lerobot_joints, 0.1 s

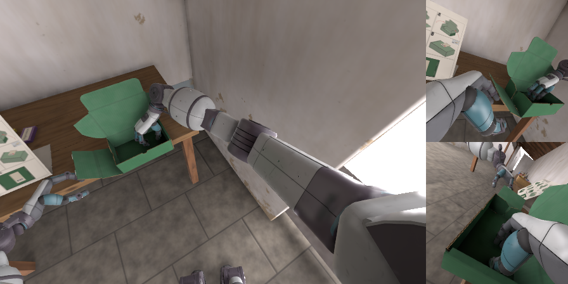R joints 62 -2 -61 50 80 -74 -77, 673 216 24, 0 1 -100, -39 92 1, 35, tips 21 31 153, 29 85 154, 5 86 155. L joints -17 27 29 104 92 -46 -2, 453 467 66, 36 -74 -57, -92 -39 -8, 49, tips 21 -23 153, 30 -92 154, 6 -93 154. Torso joints 554. Base. Camera 117 -11 744, 57 -8 -82, -14 -99 0
{"right_j1.pos": 62.5, "right_j2.pos": -1.7, "right_j3.pos": -60.7, "right_j4.pos": 49.6, "right_j5.pos": 79.9, "right_j6.pos": -73.6, "right_j7.pos": -76.8, "right_grip.pos": 29, "right_thumb_x.pos": 21.4, "right_thumb_y.pos": 30.6, "right_thumb_z.pos": 153.3, "right_index_x.pos": 29.5, "right_index_y.pos": 85.4, "right_index_z.pos": 154.3, "right_middle_x.pos": 5.5, "right_middle_y.pos": 85.6, "right_middle_z.pos": 154.7, "left_j1.pos": -17.4, "left_j2.pos": 27.0, "left_j3.pos": 28.6, "left_j4.pos": 104.0, "left_j5.pos": 91.6, "left_j6.pos": -45.6, "left_j7.pos": -2.3, "left_grip.pos": 42, "left_thumb_x.pos": 21.4, "left_thumb_y.pos": -22.7, "left_thumb_z.pos": 153.3, "left_index_x.pos": 29.6, "left_index_y.pos": -92.3, "left_index_z.pos": 154.4, "left_middle_x.pos": 6.1, "left_middle_y.pos": -92.9, "left_middle_z.pos": 154.4, "t1.pos": 554.3, "forward.pos": 0.0, "left.pos": 0.0, "turn_left.pos": 0.0}

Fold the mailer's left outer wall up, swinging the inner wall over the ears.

{"right_j1.pos": 62.2, "right_j2.pos": -1.9, "right_j3.pos": -60.3, "right_j4.pos": 48.4, "right_j5.pos": 80.6, "right_j6.pos": -73.3, "right_j7.pos": -78.4, "right_grip.pos": 30, "right_thumb_x.pos": 20.5, "right_thumb_y.pos": 29.4, "right_thumb_z.pos": 153.7, "right_index_x.pos": 29.4, "right_index_y.pos": 85.5, "right_index_z.pos": 154.2, "right_middle_x.pos": 5.5, "right_middle_y.pos": 85.6, "right_middle_z.pos": 154.6, "left_j1.pos": -14.2, "left_j2.pos": 27.6, "left_j3.pos": 28.9, "left_j4.pos": 102.3, "left_j5.pos": 96.8, "left_j6.pos": -49.4, "left_j7.pos": -13.6, "left_grip.pos": 39, "left_thumb_x.pos": 21.4, "left_thumb_y.pos": -24.4, "left_thumb_z.pos": 153.3, "left_index_x.pos": 30.0, "left_index_y.pos": -90.3, "left_index_z.pos": 154.4, "left_middle_x.pos": 6.1, "left_middle_y.pos": -90.9, "left_middle_z.pos": 154.4, "t1.pos": 553.5, "forward.pos": 0.0, "left.pos": 0.0, "turn_left.pos": 0.0}
